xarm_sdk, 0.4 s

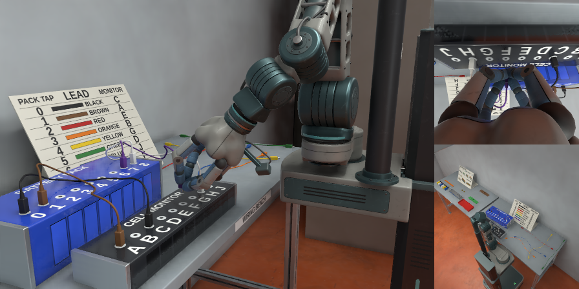R 279 399 108, 64 7 -77, 51 71 48, 3, tips 0 -5 156, 10 0 158, 0 17 155, -17 0 155. Base. Camera -119 1043 360, 45 -87 -23, -89 -46 -1
arm.set_servo_cartesian([278.9, 398.8, 108.2, 147.9, 25.0, 129.8])
arm.set_gripper_position(17)
arm.move_thumb(0.0, -5.4, 156.5)
arm.move_index(10.5, 0.0, 157.5)
arm.move_middle(0.0, 16.8, 155.2)
arm.move_ring(-17.3, 0.0, 154.7)
base.move(0.0, 0.0, 0.0)

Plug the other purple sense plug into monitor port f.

arm.set_servo_cartesian([278.8, 398.2, 105.9, 147.9, 24.9, 130.3])
arm.set_gripper_position(0)
arm.move_thumb(0.0, 15.5, 141.7)
arm.move_index(-22.9, 0.0, 132.9)
arm.move_middle(0.0, -10.9, 136.7)
arm.move_ring(9.5, 0.0, 137.1)
